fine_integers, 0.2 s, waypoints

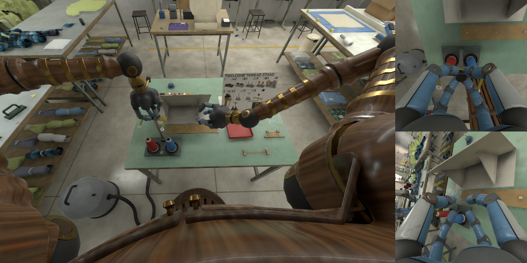R 562 -135 260, 62 56 -56, -54 -22 -81, 40, tips 0 -29 179, 30 0 179, 0 30 179, -30 0 179. L 584 133 302, 0 0 -100, 56 -83 0, 23, tips 0 21 178, 21 0 178, 0 -21 178, -21 1 179. Base. Head -11 58. Camera 104 -15 861, 51 -10 -85, -20 -98 0
56184,-13537,26028,-18968,10841,-3619,3981,0,-2947,17923,2980,-4,17882,23,2995,17892,-2981,35,17901,58396,13300,30232,-30008,-9138,17,2286,0,2112,17778,2138,32,17828,-28,-2133,17806,-2072,56,17859,0,0,0,-1995,10203

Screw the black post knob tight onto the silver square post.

55324,-11499,26681,-19643,9070,-3760,4015,0,-2960,17940,2941,-4,17883,23,2984,17896,-2969,36,17905,58437,13324,30274,-30202,-8446,11,2288,0,2212,17778,2238,32,17828,-28,-2233,17806,-2172,56,17859,-14,-5,1,-2007,10204
